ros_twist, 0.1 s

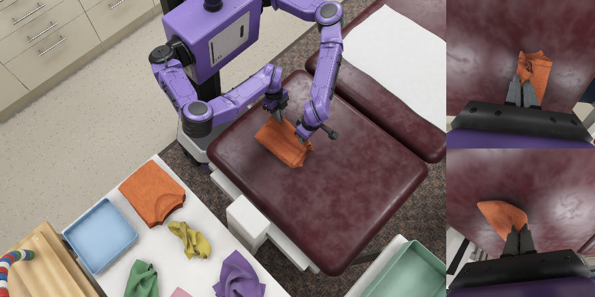R 423 -13 861, 37 -3 -93, -1 100 -3, 8. L 549 -13 859, 0 -4 -100, 1 -100 4, 8. Base. Camera 765 -572 2024, -31 24 -92, 68 73 -4

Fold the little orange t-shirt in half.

right_twist: {linear: {x: -0.007, y: -0.040, z: 0.050}, angular: {x: 0.07, y: -0.01, z: 0.02}}
right_gripper: {position: 0.007}
left_twist: {linear: {x: -0.008, y: -0.042, z: 0.047}, angular: {x: 0.08, y: 0.00, z: 0.00}}
left_gripper: {position: 0.007}
cmd_vel: {linear: {x: 0.000, y: 0.000}, angular: {z: 0.00}}
